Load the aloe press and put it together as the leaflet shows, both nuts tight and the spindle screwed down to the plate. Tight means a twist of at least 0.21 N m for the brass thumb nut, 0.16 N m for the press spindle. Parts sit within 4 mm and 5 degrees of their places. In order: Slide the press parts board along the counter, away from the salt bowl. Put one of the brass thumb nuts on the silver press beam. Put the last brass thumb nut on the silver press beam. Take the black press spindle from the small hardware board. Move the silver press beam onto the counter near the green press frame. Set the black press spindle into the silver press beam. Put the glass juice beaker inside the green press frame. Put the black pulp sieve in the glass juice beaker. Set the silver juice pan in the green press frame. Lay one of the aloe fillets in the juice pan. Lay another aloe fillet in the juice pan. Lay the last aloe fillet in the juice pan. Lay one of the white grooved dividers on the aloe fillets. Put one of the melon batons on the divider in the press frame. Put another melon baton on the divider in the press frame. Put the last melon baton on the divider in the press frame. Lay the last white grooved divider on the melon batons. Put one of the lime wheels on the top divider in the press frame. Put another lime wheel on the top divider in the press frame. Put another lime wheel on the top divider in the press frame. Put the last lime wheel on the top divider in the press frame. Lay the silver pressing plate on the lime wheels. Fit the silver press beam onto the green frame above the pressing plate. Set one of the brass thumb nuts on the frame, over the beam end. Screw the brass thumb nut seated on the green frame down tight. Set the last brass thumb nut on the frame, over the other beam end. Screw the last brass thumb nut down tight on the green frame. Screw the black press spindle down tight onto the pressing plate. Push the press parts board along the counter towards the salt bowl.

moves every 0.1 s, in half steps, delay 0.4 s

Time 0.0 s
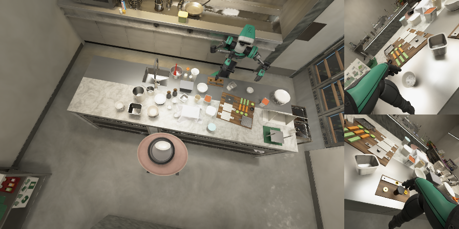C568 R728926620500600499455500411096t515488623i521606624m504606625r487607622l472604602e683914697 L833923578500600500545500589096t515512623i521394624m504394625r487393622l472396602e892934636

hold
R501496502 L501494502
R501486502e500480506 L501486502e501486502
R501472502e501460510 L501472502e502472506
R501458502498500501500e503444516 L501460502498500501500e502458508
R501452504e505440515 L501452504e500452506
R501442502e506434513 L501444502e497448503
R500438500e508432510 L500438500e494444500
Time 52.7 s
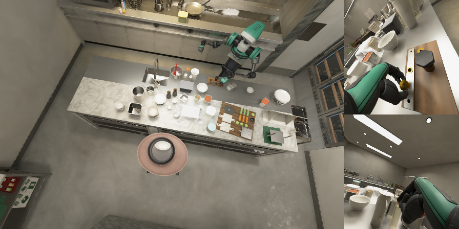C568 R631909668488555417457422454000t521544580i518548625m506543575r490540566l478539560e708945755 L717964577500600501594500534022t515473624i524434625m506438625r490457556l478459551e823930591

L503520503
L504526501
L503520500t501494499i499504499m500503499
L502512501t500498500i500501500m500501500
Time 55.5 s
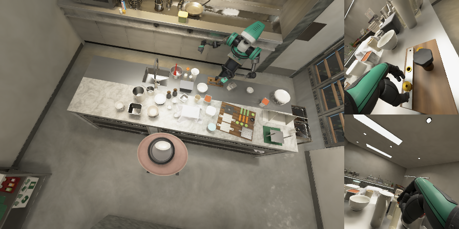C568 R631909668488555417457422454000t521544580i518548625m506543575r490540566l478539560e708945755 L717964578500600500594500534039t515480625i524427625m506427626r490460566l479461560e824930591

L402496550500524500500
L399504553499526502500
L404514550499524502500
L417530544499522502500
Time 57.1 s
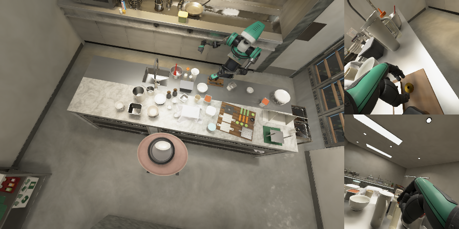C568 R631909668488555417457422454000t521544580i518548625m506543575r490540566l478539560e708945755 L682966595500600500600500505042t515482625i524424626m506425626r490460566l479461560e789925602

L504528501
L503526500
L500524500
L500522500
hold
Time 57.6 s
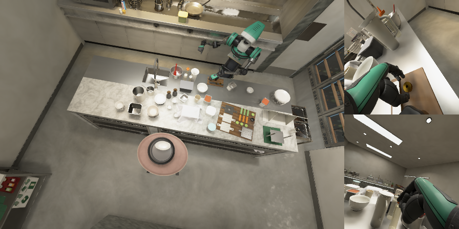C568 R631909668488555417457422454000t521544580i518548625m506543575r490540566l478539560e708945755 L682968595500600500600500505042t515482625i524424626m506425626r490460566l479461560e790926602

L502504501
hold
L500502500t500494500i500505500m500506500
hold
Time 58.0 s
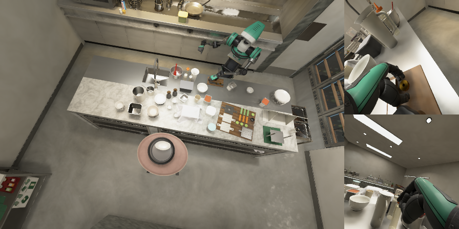C568 R631909668488555417457422454000t521544580i518548625m506543575r490540566l478539560e708945755 L682973595500600500600500505042t515482625i524424626m506425626r490460566l479461560e790928603

Li500506500m500506500
Lt500495500i500506500m500506500
Lt500495500i500506500m500506500
Lt500494500i500506500m500506500
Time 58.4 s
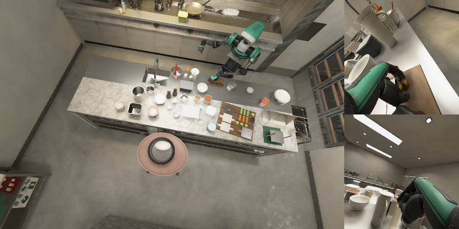C568 R631909668488555417457422454000t521544580i518548625m506543575r490540566l478539560e708945755 L682973595500600500600500505037t515480625i524427626m506428626r490460566l479461560e790928603

Lt500494500i500506500m500506500
Lt500498499i500501499m500506499
Lt500493498i499503499m500502498
Lt501488497i499504499m500502498r500500498l500500498
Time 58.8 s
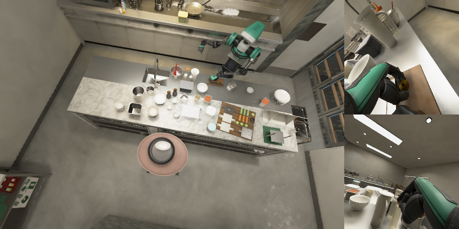C568 R631909668488555417457422454000t521544580i518548625m506543575r490540566l478539560e708945755 L682973595500600500600500505026t515476625i524434626m506435626r490460566l479461560e790928603

Lt501484497i499506499m500504498r500500497l501500497
Li499506498r500500497
Lt501487497i499507498m500505498r500500497l501499497
Lr500500497
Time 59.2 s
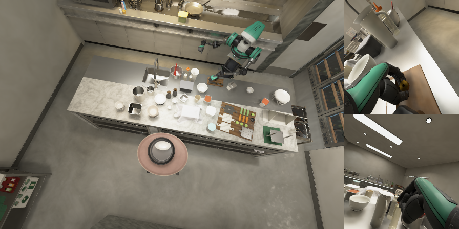C568 R631909668488555417457422454000t521544580i518548625m506543575r490540566l478539560e708945755 L682973595500600500600500505024t515476625i524436625m506438625r490460566l479461560e790928603

Lr500500497l500500498
Lt502487497r500500497l500500498
hold
L500498500r500499498l500499498
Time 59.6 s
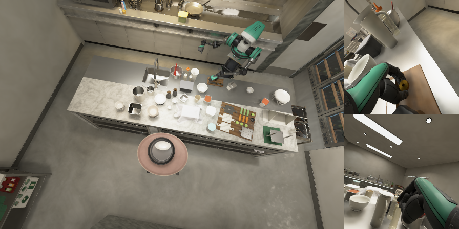C568 R631909668488555417457422454000t521544580i518548625m506543575r490540566l478539560e708945755 L682973595500600500600500505022t515474625i524436626m506438625r490460562l479460556e790928603

L500482500
L500462497t502489497i499507498m500504498r500499498l500499498
L503438487500500500500t501491498i499506498m500503499r500499499
L510430477
L518446452500496500500r499498499
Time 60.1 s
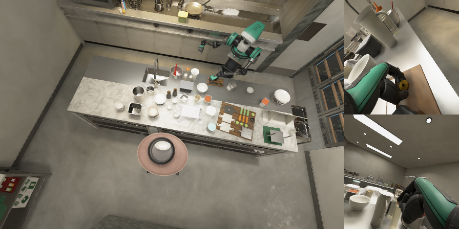C568 R631909668488555417457422454000t521544580i518548625m506543575r490540566l478539560e708945755 L682973595500600500600500505022t515474625i524436626m506438625r490460558l479459553e790928603

L524478436500494500500t501490498
L521506445501494498500t501489497m500504498
L513516466t501488497i498507498
L505514488t501489498m500504499
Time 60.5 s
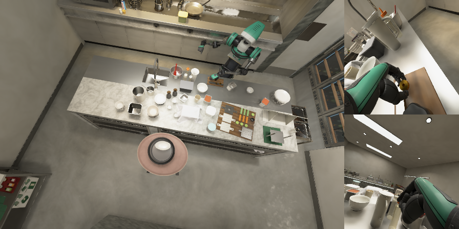C568 R631909668488555417457422454000t521544580i518548625m506543575r490540566l478539560e708945755 L683963593500600500600500505022t515474625i525436625m506438625r490459557l478458551e790925601

Lt501491498i499506498m500503499
L500500503i499506499
hold
hold
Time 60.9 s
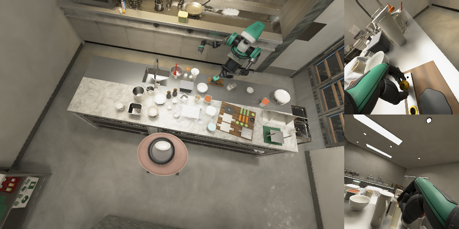C568 R631909668488555417457422454000t521544580i518548625m506543575r490540566l478539560e708945755 L687962583500600500600500508022t515474624i524435625m506438625r490457556l478458551e793924598

hold
L496512502
L495526503499500502500
L496532505
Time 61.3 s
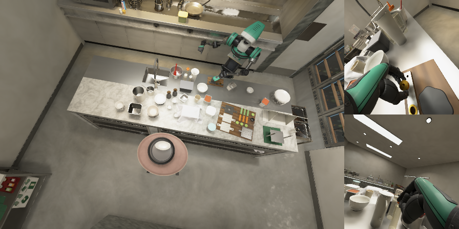C568 R631909669488555417457422454000t521544580i518548625m506543575r490540566l478539560e708945755 L687963583500600500600500508022t515474625i524435626m506438625r490457556l478458551e793924598

L499526502t501493498i499505498m500502499
L500516500t500498500i500502500m500501500
Lt500501500i500499500m500499500
Lt500501500i500498500m500499500
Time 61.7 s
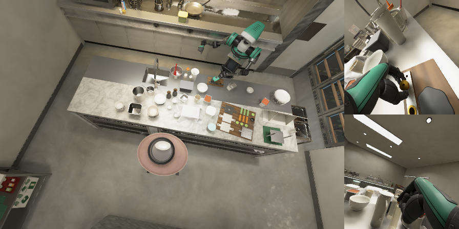C568 R631909668488555417457422454000t521544580i518548625m506543575r490540566l478539560e708945755 L686965583500600500600500508022t515474625i524435626m506438625r490457556l478458551e793925599

Lt500501500i500498500m500498500
Lt500502500i500497500m500497500
Lt500505500i500494500m500493500r500501501l500501501
Lt500505500i500493500m500491500r500500503l500502504
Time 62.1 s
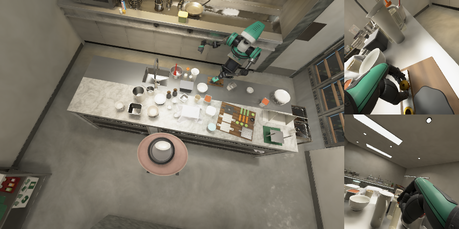C568 R631909668488555417457422454000t521544580i518548625m506543575r490540566l478539560e708945755 L686969583500600500600500508025t515475625i524435626m506437626r490457556l478458551e793926600

Lt500502500i500496500r500501504l500501503
Lm500497500r500502507l501501505
hold
Lr500501505l501501504
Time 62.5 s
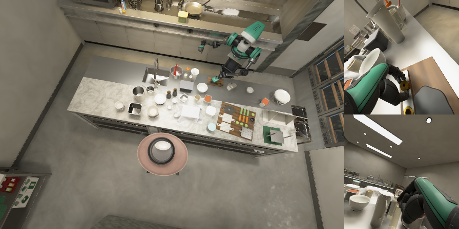C568 R631909668488555417457422454000t521544580i518548625m506543575r490540566l478539560e708945755 L686969583500600500600500508031t515478625i524431626m506433625r490457556l478459551e793926600

Lr500500502l500500502
hold
Lr500500501l500500501
hold
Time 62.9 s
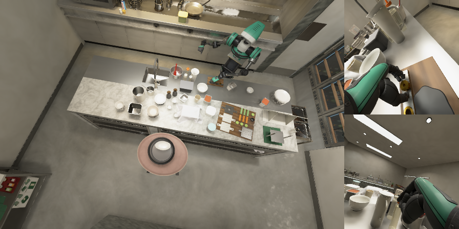C568 R631909668488555417457422454000t521544580i518548625m506543575r490540566l478539560e708945755 L686969583500600500600500508039t515480625i524426626m506427625r490459562l478460556e793926600

hold
L500480500
L500456500
L500426500
L503410503t500502500i500498500m500498500e499464480
L512398510t500507500i500493500m500492500
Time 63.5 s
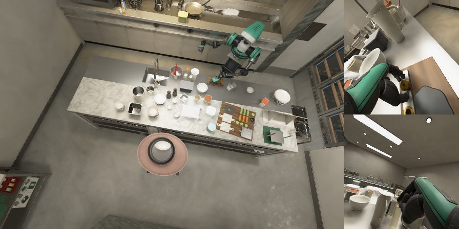C568 R631909668488555417457422454000t521544580i518548625m506543575r490540566l478539560e708945755 L686969583500600500600500508039t515480625i524426626m506427625r490460566l478461560e793926600

L529402525t500512500i500488500m500487500
L554432544501504498500t500513500i500487500m500487500
L572468560501506498500
L569514557
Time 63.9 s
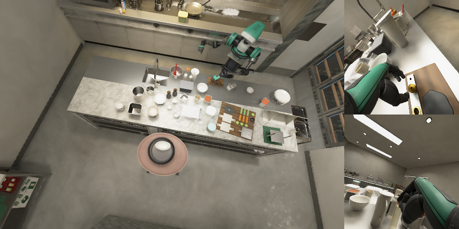C568 R631909668488555417457422454000t521544580i518548625m506543575r490540566l478539560e708945755 L687954584499600500600501508041t515481625i524425626m506425625r490460566l478461560e793922597

L553542543501504498500
L527552524
L511544509
L500526503
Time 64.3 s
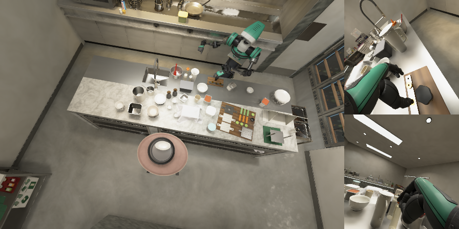C568 R631909668488555417457422454000t521544580i518548625m506543575r490540566l478539560e708945755 L696942591499600499600501506067t515494625i524412626m506412626r490460566l478461560e800921593

hold
hold
hold
hold
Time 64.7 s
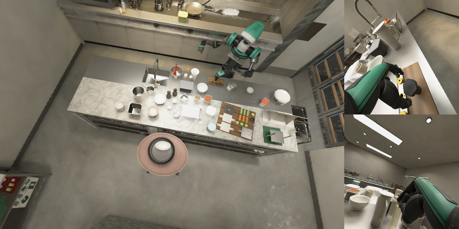C568 R631909668488555417457422454000t521544580i518548625m506543575r490540566l478539560e708945755 L703951597500600500600500505069t515495625i524411626m506411626r490460566l478461560e807927592

hold
L500502500500490500500
L502504501500482500500
L503506503500476500500
L502506501500472500500
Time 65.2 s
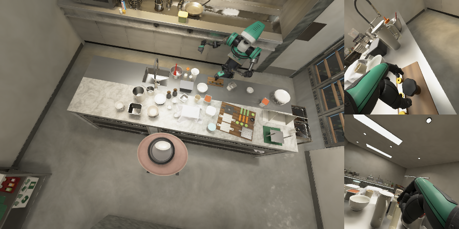C568 R631909668488555417457422454000t521544580i518548625m506543575r490540566l478539560e708945755 L703952597500600500600500504069t515495625i524411626m506411626r490460566l478461560e807927593

L502508501500470500500
L500508503500472500500
L500514503500480500500
L500520503500490500500
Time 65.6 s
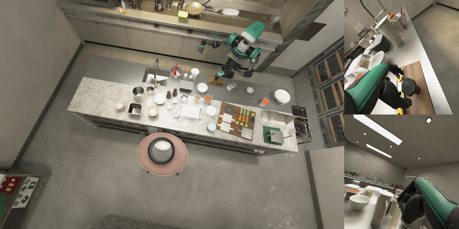C568 R631909668488555417457422454000t521544580i518548625m506543575r490540566l478539560e708945755 L703953597500600500599500517069t515495625i524411626m506411626r490460566l478461560e808928593

L502526501500496500500e506504500
L501524498
L501516498
L500506500
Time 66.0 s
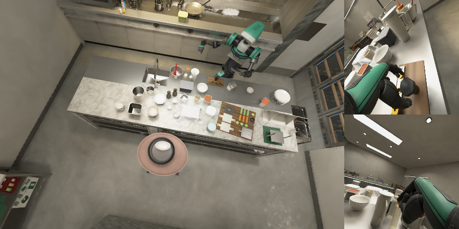C568 R631909668488555417457422454000t521544580i518548625m506543575r490540566l478539560e708945755 L703955598500600500594500534069t515495625i524411626m506411626r490460566l478461560e807930595

hold
Lt500498500m500503500
Lt500496500i500502500m500505500
Lm500505500
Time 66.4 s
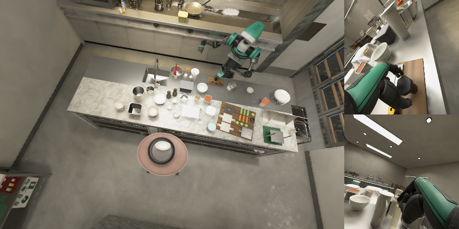C568 R631909668488555417457422454000t521544580i518548625m506543575r490540566l478539560e708945755 L703959598500600500594500534069t515495625i524411626m506411626r490460566l478461560e808931595

Lt500497500m500505500
Lt500497500i500502500m500505500
Lt500497500m500505500
Lt500497500i500502500m500505500
Lt500497500i500502500m500505500
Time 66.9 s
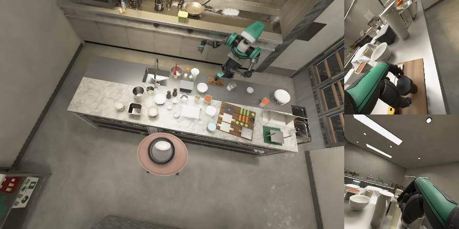C568 R631909668488555417457422454000t521544580i518548625m506543575r490540566l478539560e708945755 L703959598500600500594500534063t515492625i524413626m506416626r490460566l478461560e808931595

Lt500496500m500506500
Lt500501500i500503500m500501500
Li500503499
Li500503499
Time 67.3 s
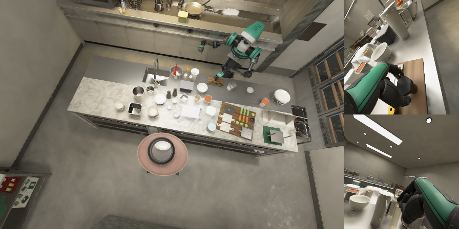C568 R631909668488555417457422454000t521544580i518548625m506543575r490540566l478539560e708945755 L703959598500600500594500534055t515489625i524415626m506422626r490460566l478461560e808931595

Li500505500
Li500505500
Li500505500
Lt500497500i499502500m500503499
Lt501488499i499505499m500506498r500500498l501500498
Lt501480497i499509498m500510497r500500497
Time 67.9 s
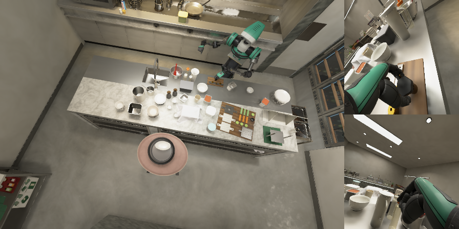C568 R631909668488555417457422454000t521544580i518548625m506543575r490540566l478539560e708945755 L703959598500600500594500534053t515490625i524421625m506423626r490460566l478461560e808931595

Lt501478496i499511498m500511497r500500497l501499497
Lt501478496i499512498m500512497r500500497
Lr500500497l501500498
Lr500500497l500500498
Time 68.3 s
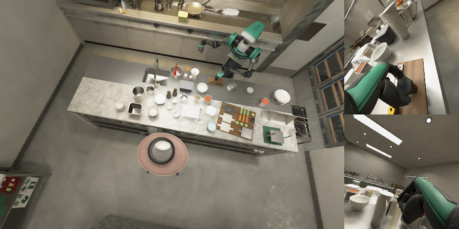C568 R631909668488555417457422454000t521544580i518548625m506543575r490540566l478539560e708945755 L703959598500600500594500534049t515488625i524423625m506424625r490460565l479461559e808931595

Lr500500497l500500498
hold
L500490500r500499497l500499498
L500474500
L500460500
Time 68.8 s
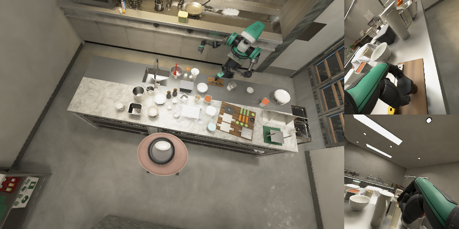C568 R631909668488555417457422454000t521544580i518548625m506543575r490540566l478539560e708945755 L703959598500600500594500534048t515487624i524423625m506425625r490460561l479460555e808931595

L500452500r500499498l500499498
L500446500
L500436500
L511426494500498503500r500498499
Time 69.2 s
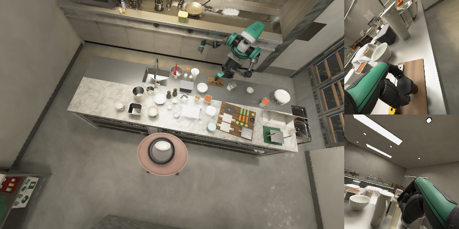C568 R631909668488555417457422454000t521544580i518548625m506543575r490540566l478539560e708945755 L703958597500600500594500534048t515487624i524423625m506425625r490459558l478459553e808930595

L528420482503496508500
L553424466507490517500
L575440453510488525500
L591454444512486529500
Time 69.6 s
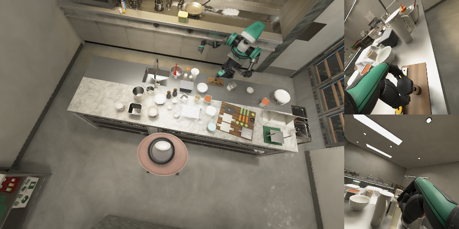C568 R631909668488555417457422454000t521544580i518548625m506543575r490540566l478539560e708945755 L703949597500600500594500534048t515487624i524423625m506425625r490458556l478458551e805927593

L595460439512484532500
L595460442512484532500e633498499
L594460443512484532500
L593460441512484529500
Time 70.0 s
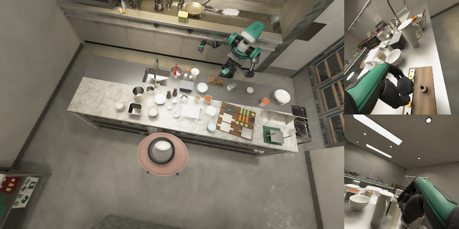C568 R631910669488555417457422454000t521544580i518548625m506543575r490540566l478539560e708945755 L711933592489599504591509540048t515487624i524423625m506425625r490457555l478458551e815925589

L593462441512484529500
L593462441514484530500
L591464444512484532500e618466547
L590464445511484530500e592490556
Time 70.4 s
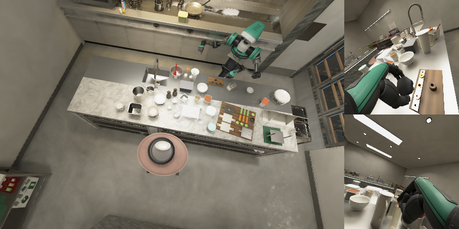C568 R631909668488555417457422454000t521544580i518548625m506543575r490540566l478539560e708945755 L730924581467594509583525550048t515487624i524423625m506425625r490457555l478458551e841926589

L590464445512484529500e559532564
L591462444512484529500
L593464441511484530500
L591468444512484529500
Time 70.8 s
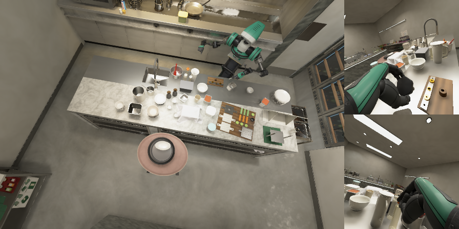C568 R631909668488555417457422454000t521544580i518548625m506543575r490540566l478539560e708945755 L747916569446583512570536562048t514487624i524423625m506425625r490457555l478458551e867919596

L584472448512486526500
L568476458510488522500
L549482468507492517500
L530490481504494511500
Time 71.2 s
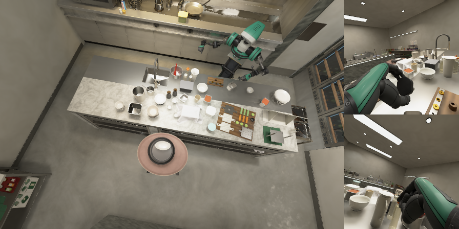C568 R631909669488555417457422454000t521544580i518548625m506543575r490540566l478539560e708945755 L762909560431571511556544570048t514487624i524424625m506425625r490457555l478458551e875929609

L513494490
hold
hold
L500500500t503477496
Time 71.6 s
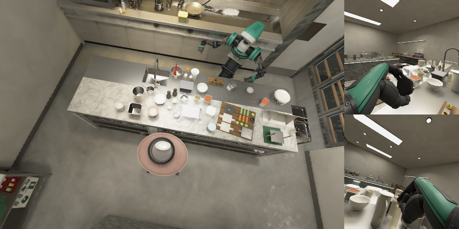C568 R632909668488555417457422454000t521544580i518548625m506543575r490540566l478539560e708945755 L778902550418556508541548578048t514487624i524424625m506425625r490457555l478458551e874937616

hold
Rt500500507i499508502m500500503
Rt498493527i499523505m499503519
Rt496470542i500542503m499524541
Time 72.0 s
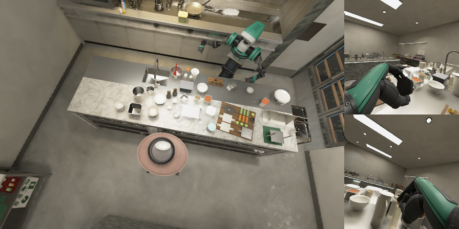C568 R631909668488555417457422454000t521544580i518548625m506543575r490540566l478539560e708945755 L780901549416555507538548579048t514487624i524424625m506425625r490457555l478458551e874937617

Rt495452534i503545499m500547543l501500500
Rt496453514i505531497m501557527
Rt499473500i503518496m501535508
Rt500488498i504511497m501519501
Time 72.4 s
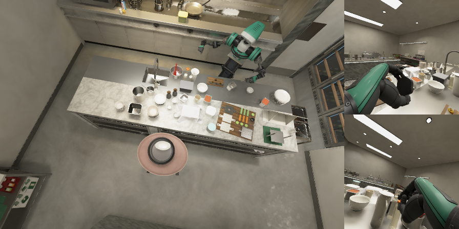C568 R631909668488555417457422454000t520541599i517562628m505544589r490540566l478539560e708945755 L780901549417555507538548579048t515487624i524423625m506425625r490457555l478458551e873937617

Rt500495499
Rm500504500
R500498497t500508502i501496501m500496500
R503494481504498498500t500512502i500490501m500490500
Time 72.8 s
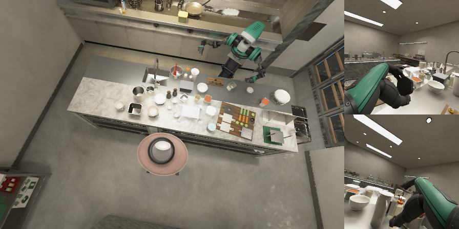C568 R631909668488555417457422454095t515491624i521602626m506601625r490540566l478539560e708945755 L780901549417555507538548579048t515487624i524423625m506425625r490457555l478458551e873938617

R506488460510496498500t500513501i500489500m500489500
R509478434515496497500t500510500i500492499m500489500
R515474415518494497500t500509499i500492499m500489499
R522476401521492497500t500510500i500488500m500488500
